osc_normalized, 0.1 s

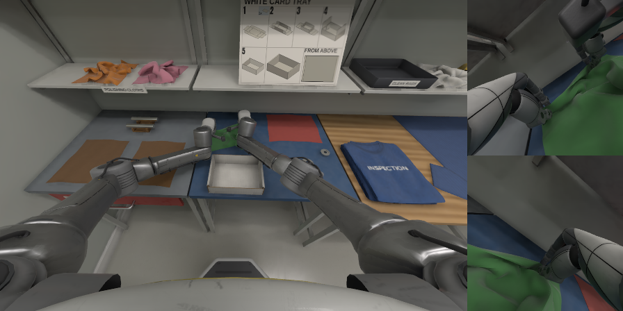R 886 -45 31, 47 0 -88, 88 1 47, 0, tips 17 42 134, 18 59 135, 7 47 72, -11 44 65. L 813 117 29, 44 0 -90, -90 0 -44, 0, tips 18 -44 133, 23 -60 136, 5 -57 135, -12 -63 133. Base. Head 0 50. Camera 134 1 630, 64 0 -77, 0 -100 0

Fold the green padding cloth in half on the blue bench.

[0.000, 0.000, 0.000, 0.000, 0.000, 0.000, 0.52, 0.001, -0.025, -0.008, -0.001, 0.038, -0.010, 0.000, 0.009, 0.007, 0.000, -0.007, 0.019, 0.000, 0.000, 0.000, 0.000, 0.000, 0.000, 0.27, -0.005, 0.023, -0.001, 0.002, -0.009, -0.003, 0.003, -0.013, -0.001, 0.005, 0.012, -0.006, 0.000, 0.000, 0.000, 0.000, 0.000]
